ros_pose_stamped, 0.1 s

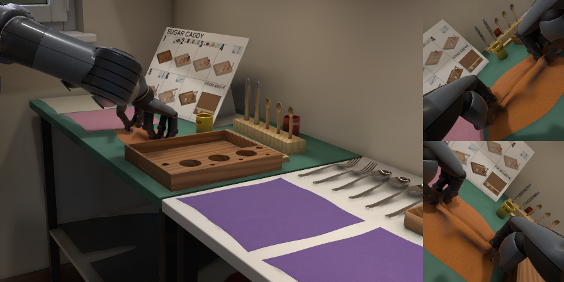R 530 -90 817, 2 1 -100, 99 14 2, 0, tips 15 36 121, 24 49 124, 6 52 125, -13 48 121. L 522 78 817, 2 -1 -100, -99 14 -2, 0, tips 17 -41 120, 24 -55 125, 6 -56 124, -13 -50 121. Base. Camera -118 -1432 1264, 50 82 -29, 86 -51 2
right_pose: {position: {x: 0.5303, y: -0.0903, z: 0.8173}, orientation: {x: 0.654, y: 0.756, z: 0.010, w: 0.007}}
right_gripper: {position: 0.0000}
right_thumb: {thumb_x: 0.0150, thumb_y: 0.0363, thumb_z: 0.1210}
right_index: {index_x: 0.0236, index_y: 0.0490, index_z: 0.1245}
right_middle: {middle_x: 0.0056, middle_y: 0.0520, middle_z: 0.1248}
right_ring: {ring_x: -0.0126, ring_y: 0.0475, ring_z: 0.1207}
left_pose: {position: {x: 0.5224, y: 0.0783, z: 0.8168}, orientation: {x: -0.657, y: 0.754, z: -0.009, w: 0.005}}
left_gripper: {position: 0.0000}
left_thumb: {thumb_x: 0.0167, thumb_y: -0.0415, thumb_z: 0.1198}
left_index: {index_x: 0.0242, index_y: -0.0550, index_z: 0.1252}
left_middle: {middle_x: 0.0056, middle_y: -0.0562, middle_z: 0.1236}
left_ring: {ring_x: -0.0128, ring_y: -0.0498, ring_z: 0.1213}
base: {forward: 0.0000, left: 0.0000, turn_left: 0.000}

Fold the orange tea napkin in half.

right_pose: {position: {x: 0.5278, y: -0.0907, z: 0.8116}, orientation: {x: 0.654, y: 0.756, z: 0.006, w: 0.003}}
right_thumb: {thumb_x: 0.0210, thumb_y: 0.0683, thumb_z: 0.1060}
right_index: {index_x: 0.0218, index_y: 0.0256, index_z: 0.1122}
right_middle: {middle_x: 0.0056, middle_y: 0.0381, middle_z: 0.1177}
right_ring: {ring_x: -0.0125, ring_y: 0.0479, ring_z: 0.1210}
left_pose: {position: {x: 0.5209, y: 0.0800, z: 0.8112}, orientation: {x: -0.658, y: 0.753, z: -0.004, w: 0.002}}
left_thumb: {thumb_x: 0.0217, thumb_y: -0.0685, thumb_z: 0.1062}
left_index: {index_x: 0.0222, index_y: -0.0298, index_z: 0.1132}
left_middle: {middle_x: 0.0056, middle_y: -0.0448, middle_z: 0.1186}
left_ring: {ring_x: -0.0128, ring_y: -0.0478, ring_z: 0.1208}
